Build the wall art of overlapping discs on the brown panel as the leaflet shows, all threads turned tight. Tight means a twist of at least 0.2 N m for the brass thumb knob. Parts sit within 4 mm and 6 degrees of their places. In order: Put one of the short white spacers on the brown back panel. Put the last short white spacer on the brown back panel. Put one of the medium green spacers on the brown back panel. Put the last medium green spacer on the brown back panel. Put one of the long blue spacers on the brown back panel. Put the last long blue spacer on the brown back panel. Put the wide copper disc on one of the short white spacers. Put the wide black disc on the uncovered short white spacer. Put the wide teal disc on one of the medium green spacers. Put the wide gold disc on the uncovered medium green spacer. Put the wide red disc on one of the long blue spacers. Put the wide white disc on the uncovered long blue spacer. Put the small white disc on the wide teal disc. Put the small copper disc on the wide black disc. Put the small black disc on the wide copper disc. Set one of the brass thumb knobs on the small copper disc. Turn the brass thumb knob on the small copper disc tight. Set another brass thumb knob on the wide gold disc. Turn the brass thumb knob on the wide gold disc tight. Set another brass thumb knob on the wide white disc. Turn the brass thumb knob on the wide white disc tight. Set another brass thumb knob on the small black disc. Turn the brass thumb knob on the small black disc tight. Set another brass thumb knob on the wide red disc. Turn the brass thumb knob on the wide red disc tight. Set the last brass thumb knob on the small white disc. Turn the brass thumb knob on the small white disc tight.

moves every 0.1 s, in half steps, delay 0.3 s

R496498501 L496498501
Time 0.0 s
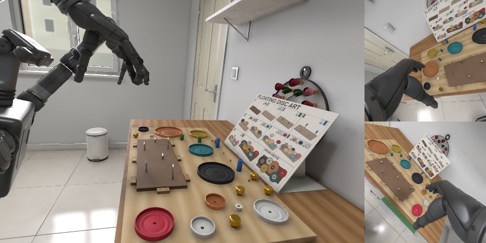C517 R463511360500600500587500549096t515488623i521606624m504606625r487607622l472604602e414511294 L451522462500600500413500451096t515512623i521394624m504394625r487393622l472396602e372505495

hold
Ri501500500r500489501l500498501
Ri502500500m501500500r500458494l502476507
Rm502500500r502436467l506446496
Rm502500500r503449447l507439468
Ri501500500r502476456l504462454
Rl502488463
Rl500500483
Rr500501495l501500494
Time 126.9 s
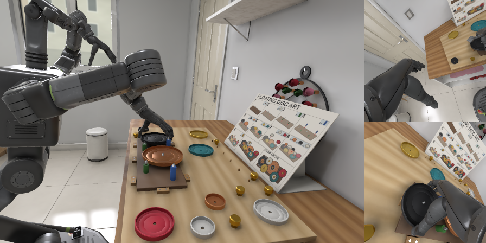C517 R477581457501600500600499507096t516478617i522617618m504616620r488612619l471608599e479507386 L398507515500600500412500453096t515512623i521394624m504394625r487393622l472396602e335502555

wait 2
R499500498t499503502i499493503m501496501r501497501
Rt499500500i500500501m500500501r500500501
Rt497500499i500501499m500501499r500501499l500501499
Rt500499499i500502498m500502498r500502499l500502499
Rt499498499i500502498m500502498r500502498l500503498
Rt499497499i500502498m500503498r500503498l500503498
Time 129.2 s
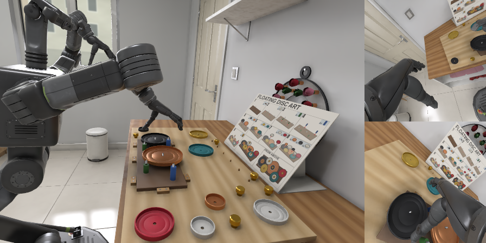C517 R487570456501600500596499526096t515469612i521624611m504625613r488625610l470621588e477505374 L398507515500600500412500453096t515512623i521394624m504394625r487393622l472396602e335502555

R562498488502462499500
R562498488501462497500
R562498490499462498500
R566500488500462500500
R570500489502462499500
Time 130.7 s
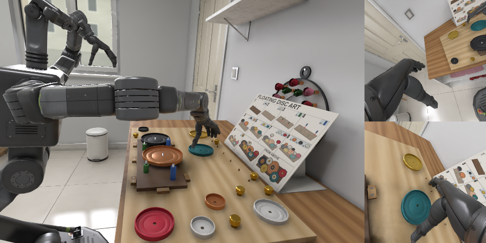C517 R529580449502600502554497584096t515469612i521624611m504625613r488625610l470621588e479521359 L398507515500600500412500453096t515512623i521394624m504394625r487393622l472396602e335502555

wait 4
R497498499
hold
hold
hold
R498512501t500506503i500496503m500495504r500495503l501496504
R498526501
R497534499i500496503r500496503
R497526499t500499500i500501500m500500499
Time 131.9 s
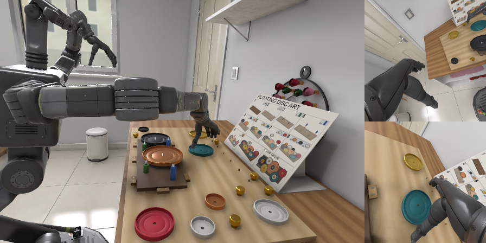C517 R528580449501600502554497584096t515469612i521624611m504625613r488625610l470621588e479522359 L398507515500600500412500453096t515512623i521394624m504394625r487393622l472396602e335502555

R497518499t500502501i500499500m500499499
Rt500500501i500499501m500500501
R499500498t500501500i500498501m500499501
Ri500500501m500500501
Ri500499501
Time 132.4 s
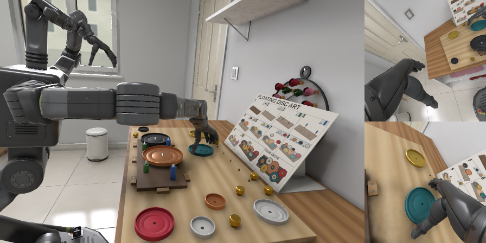C517 R528587449501600502554497584096t515473615i521621614m504620616r488620613l471617592e479525360 L398507515500600500412500453096t515512623i521394624m504394625r487393622l472396602e335502555

hold
R497498499
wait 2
Rt500503502i500495503m500495503r500495503l500496504
Rt500504503
Ri500496503m500495503r500495503l500496504
Rt500503502i500497503m500496503r500496503l500495504
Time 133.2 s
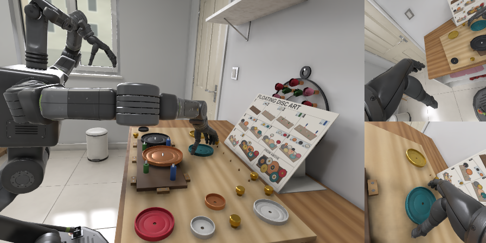C517 R528587449501600502554497584096t515475615i521619616m504620617r488620613l471617592e479525360 L398507515500600500412500453096t515512623i521394624m504394625r487393622l472396602e335502555

Ri500496503m500496503r500496503l500495504
Rt500502502i500494504m500496503r500496503
Rt500503502i500492504m500495503r500495503l501495504
Ri500493503m500495502r500495503l501493504
Rt500507503i501498501m500494502r500494502
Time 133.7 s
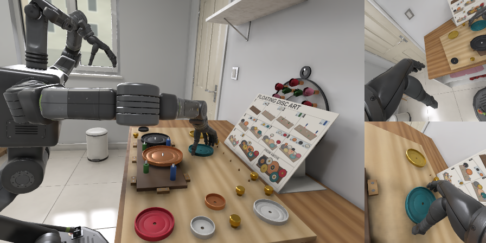C517 R528587449501600502554497584096t515480619i521612621m504612622r488612619l471609599e479525360 L398507515500600500412500453096t515512623i521394624m504394625r487393622l472396602e335502555

Rm500495501r500494501l500498502
Rt500502501m500496500r500495500
Ri500498501m499500500r499496500l500499501
Rt500507502i500495502m500498501l500497501
Rt500514503i499492502m500496501
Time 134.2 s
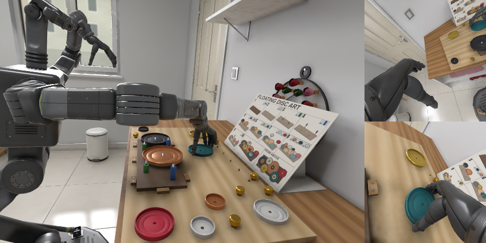C517 R528587449501600502554497584096t515484621i521607624m504605625r488604622l472603603e479525360 L398507515500600500412500453096t515512623i521394624m504394625r487393622l472396602e335502555

Rt500517504i499491503m500494501r500499500
hold
Rt499513503i500490503m500493501r501498500
hold
Rt499514503r500498500
hold
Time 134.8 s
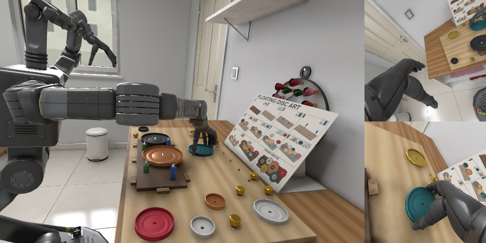C517 R528587449501600502554498584096t516486622i521607624m504606625r487601622l472599604e479525360 L398507515500600500412500453096t515512623i521394624m504394625r487393622l472396602e335502555

hold
R499474498
R496446495
R488414485e488462479
R474408471
R454416451
R439442433
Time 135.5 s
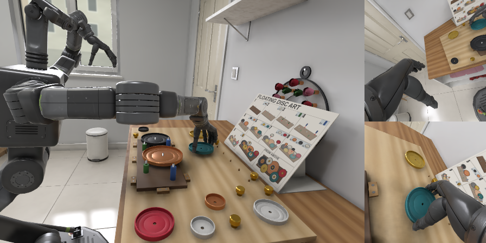C517 R528582449501600502554498584096t515486622i521606624m504605626r487601621l472600604e479523359 L398507515500600500412500453096t515512623i521394624m504394625r487393622l472396602e335502555

R430470421
R426488416
R424496415e441516409
R424498415
R424500415i499491503m501493501r500497501
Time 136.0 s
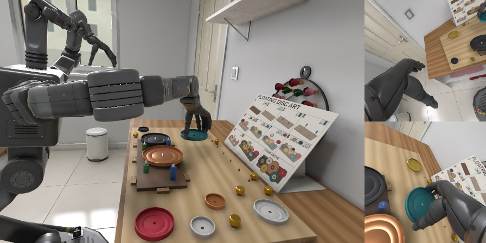C517 R516565436502600503554497584096t515486622i521606624m504605626r487601621l472600604e471518343 L398507515500600500412500453096t515512623i521394624m504394625r487393622l472396602e335502555

R424500415
R424500415
R424500415
R427504418
R432510425
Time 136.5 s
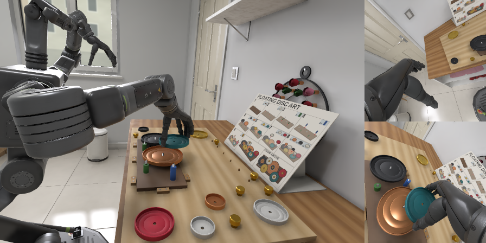C517 R497565414502600503554497584096t515486622i521606624m504605626r487600622l472600604e454526321 L398507514500600500412500453096t515512623i521394624m504394625r487393622l472396602e335502555

R453520447
R474526471t498513503r501498500
R490522489
R497514499
hold
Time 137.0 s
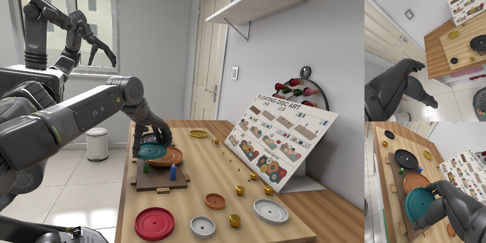C517 R480567395502600503554496584096t515486622i521606624m504605626r487600622l472600604e432540307 L397507514500600500412500453096t515512623i521394624m504394625r487393622l472396602e335502555

R503500501
hold
Rt500514503i499493502m500495500r500498500
hold
hold
